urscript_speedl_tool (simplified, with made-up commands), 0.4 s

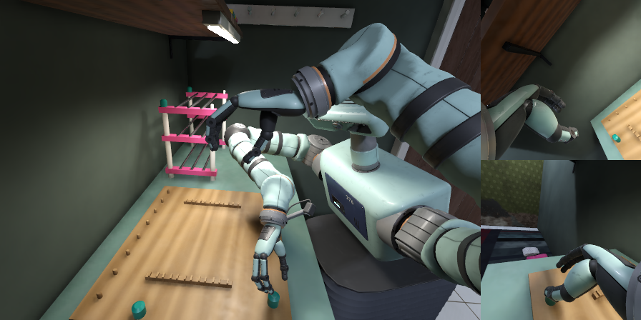R 94 432 321, 30 84 -46, -74 -10 -66, 38, tips 12 14 104, 17 65 106, 3 65 105. L -7 126 307, -42 91 -1, 91 42 2, 40, tips 13 -11 105, 17 -64 105, 4 -65 106. Base. Camera 512, 2 42 91, 100 -4 0

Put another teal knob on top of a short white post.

right: speedl(in_tool([-0.009, -0.001, 0.005, 0.00, 0.00, 0.00]), a=5)
right: rq_move(134)
right: set_thumb([0.000, 0.000, 0.000])
right: set_index([0.000, 0.000, 0.000])
right: set_middle([0.000, 0.000, 0.000])
left: speedl(in_tool([0.000, 0.000, 0.000, 0.00, 0.00, 0.00]), a=5)
left: rq_move(127)
left: set_thumb([0.000, 0.000, 0.000])
left: set_index([0.000, 0.000, 0.000])
left: set_middle([0.000, 0.000, 0.000])
set_base([0.000, 0.000, 0.000])
